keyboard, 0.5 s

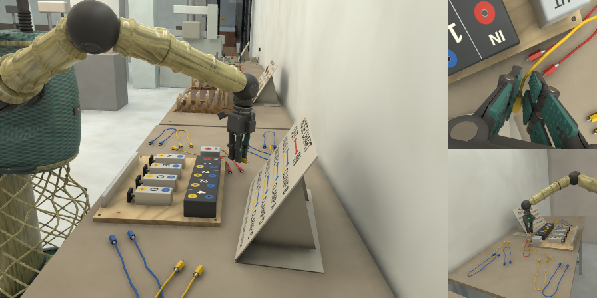R 58 418 1144, -6 100 5, 68 0 74, 13. Base. Camera 501, 1 33 94, 100 -3 0

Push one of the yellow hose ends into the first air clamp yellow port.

> a96 r83 w48 i9 e23 j6 x6
